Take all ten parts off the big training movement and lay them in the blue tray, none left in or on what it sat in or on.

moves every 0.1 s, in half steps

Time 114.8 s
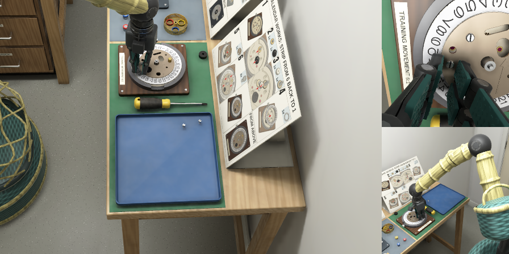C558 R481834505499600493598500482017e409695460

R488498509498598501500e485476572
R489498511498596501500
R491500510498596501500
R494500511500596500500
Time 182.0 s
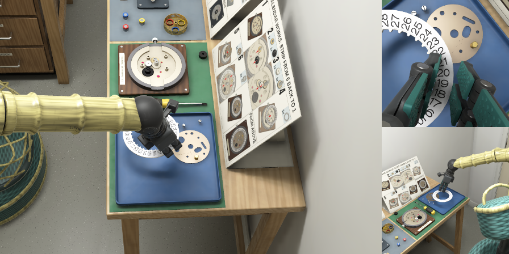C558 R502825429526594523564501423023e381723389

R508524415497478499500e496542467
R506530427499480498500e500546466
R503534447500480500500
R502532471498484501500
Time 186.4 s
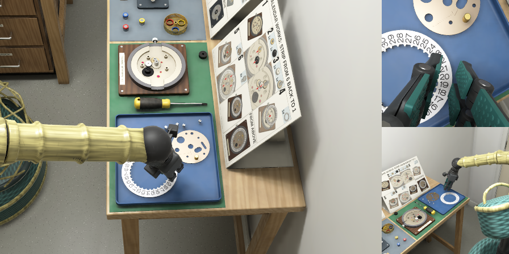C558 R504830417521594525576500436020e382732383

R490456607492500507500e523438555
R488464625492500507500e533442562
R489474627492498507500e535446568
R489480627492498507500e541452572
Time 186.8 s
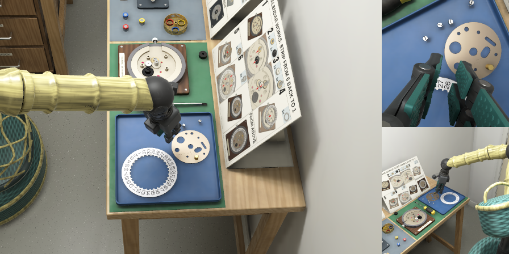C558 R501822445515597518577500436020e388716399

R489486622492500507500e541458574
R490492618492500507500e543462578
R492498612492500507500e545464583
R493504610493500509500e545468590
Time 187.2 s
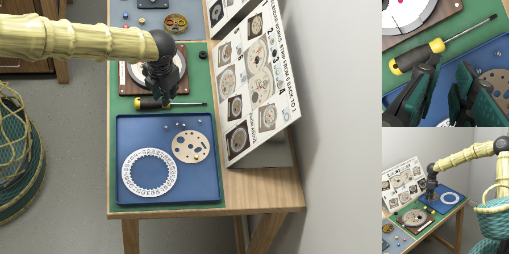C558 R499820469511599512577499436020e397706418

R490504619493500509500e543472595
R488502625492500507500e542474597
R489504622493500505500e541480596
R491512611494500507500
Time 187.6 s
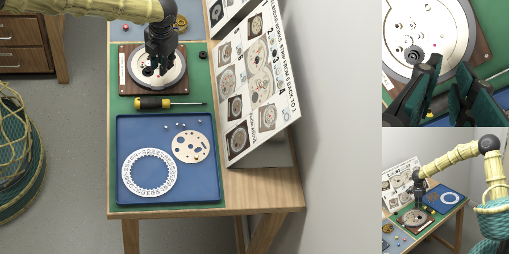C558 R496822499504600504577500436020e407700441

R492520597494500507500
R494524573495500504500
R495524547497500503500
R499514520499500503500
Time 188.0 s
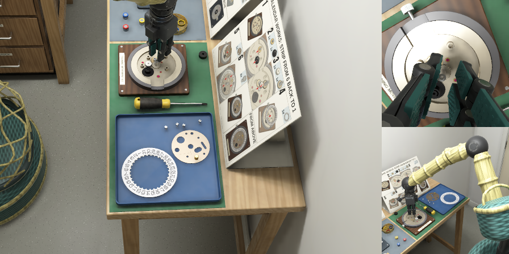C558 R495826513501600500577500436020e414700457

R501504504
hold
hold
R500510500
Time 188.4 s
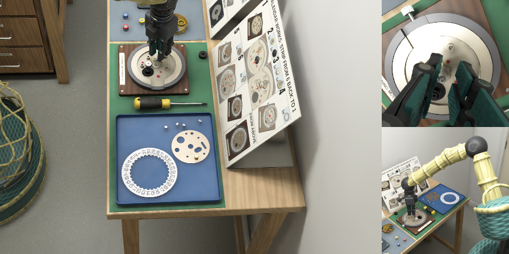C558 R495827513500600500577500436020e414700458

R501524502
R499526503
R498522501
R498516501
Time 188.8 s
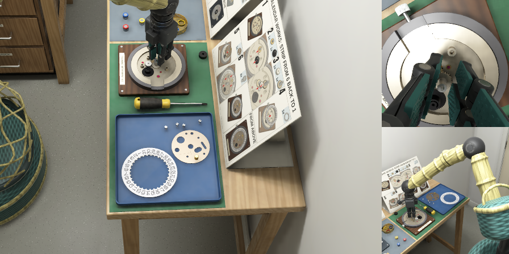C558 R495833513500600500577500436020e417702459

R500512500
R500508500
hold
hold
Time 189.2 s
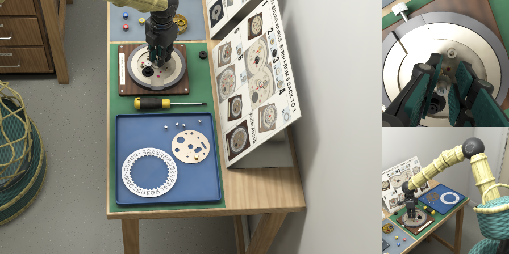C558 R495834513500600500577500436020e418702460

R500500500500500500480
hold
hold
hold
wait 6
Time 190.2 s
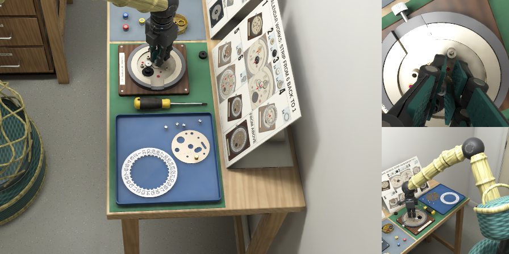C558 R495834513500600500577500436011e418702460

R500488500
R500474500
R499458498
R499452496500502500500e477486485
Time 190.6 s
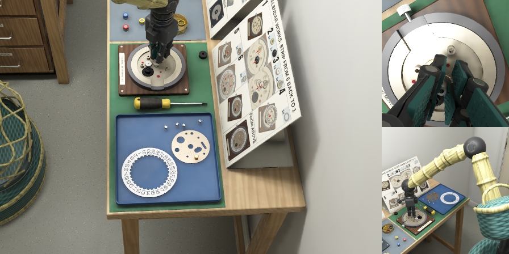C558 R495830513500600501577500436011e415700459

R493452477500512500500e468482478
R486456452500522500500e458476473
R474466422498530501500e449472462
R466478400498534501500
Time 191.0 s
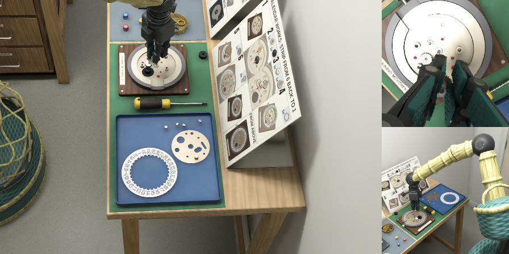C558 R492820503500600500566500425011e406695452

R465492387500538500500
R464502383498540501500
R465512387498540501500
R467522391498540501500
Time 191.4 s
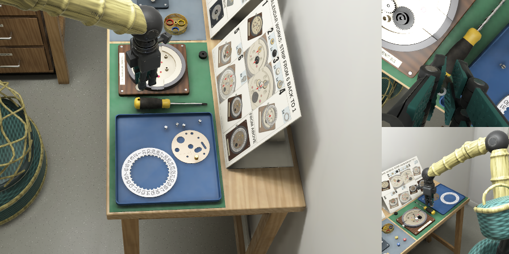C558 R484820477501600501541501409011e394691442

R468538401498540501500e478500476
R472548416498536501500
R483550444498532501500
R492542473498526501500
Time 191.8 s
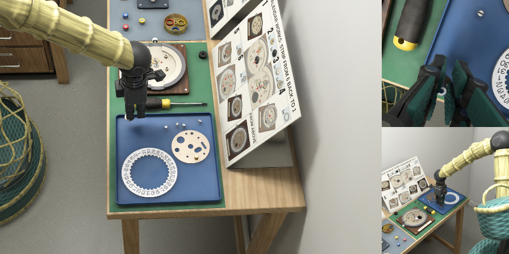C558 R479830459501600501514501401011e392692438

R497524493498516501500
R498508501
R498500501
hold
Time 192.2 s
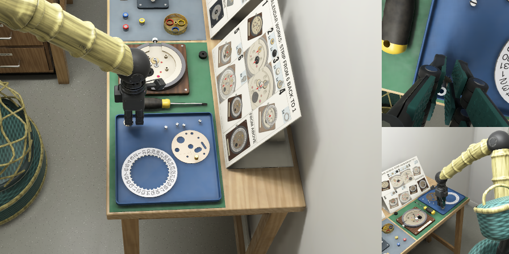C558 R478833458500600500507500400011e394692440

R501500502
R501510502
R499518503
R499522503
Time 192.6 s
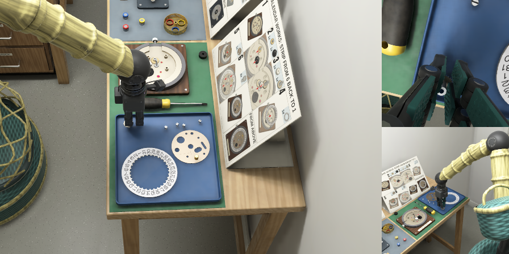C558 R478835458500600501507500400011e395693440

R500522500
R500516500
R500512500
R498506501
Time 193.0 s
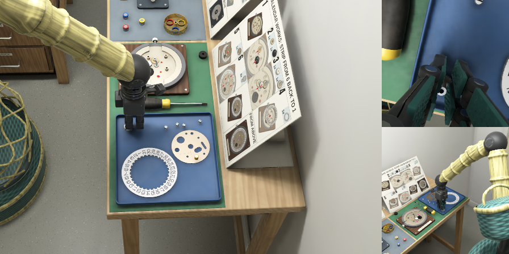C558 R478839458500600501507501400011e398694441

R499502503500500500510
R499500503498500501508
hold
R500498500
